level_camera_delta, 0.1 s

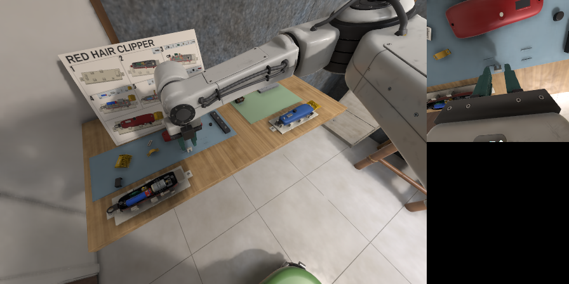R -87 406 283, 0 100 0, 89 0 45, 30. Base. Head -28 54. Camera 1301, 0 81 58, 100 0 0

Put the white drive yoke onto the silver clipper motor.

R500503499 B500500500
